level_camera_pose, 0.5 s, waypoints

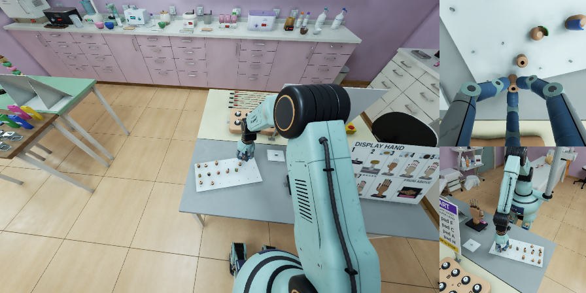R 136 711 451, 0 100 0, -81 0 59, 12, tips 0 -14 146, 13 7 146, -12 7 146. Base. Camera 763, 0 81 59, 100 0 0
R534678363500600500419500559012t500500500i500500500m500500500 B500500500

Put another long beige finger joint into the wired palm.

R565643345500600500419500559000t500508496i488493494m511494494
